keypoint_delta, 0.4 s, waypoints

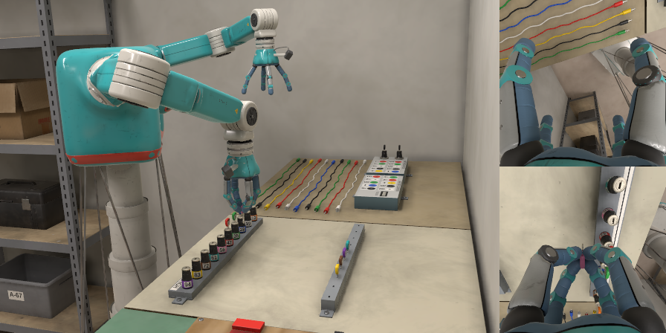R -35 378 1189, -1 100 -1, -46 0 89, 6, tips 0 -10 122, 9 0 122, 0 9 122, -10 0 122. L 47 157 1711, 0 100 0, 13 0 -99, 126, tips 0 73 123, 73 0 123, 0 -73 123, -73 0 123. Base. Camera 498, -1 23 97, 100 5 0

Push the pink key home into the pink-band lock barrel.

R447503488496500506502500495t500509495i486500492m500486492r513500492 L500501500499499501499499501 B500500499
